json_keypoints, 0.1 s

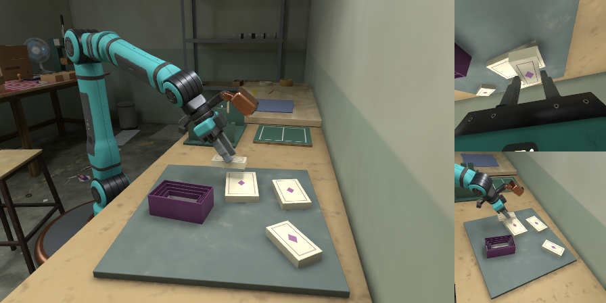R 620 -314 106, 56 -6 -82, 11 99 0, 41. Camera 699 -1070 421, -10 92 -37, 99 11 0
{"arm": {"points": [552.3, -306.7, 204.3, 616.8, -344.3, 105.5, 623.4, -283.4, 105.6]}}

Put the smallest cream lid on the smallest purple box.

{"arm": {"points": [516.5, -362.7, 212.1, 579.8, -401.1, 113.0, 587.8, -341.5, 113.2]}}
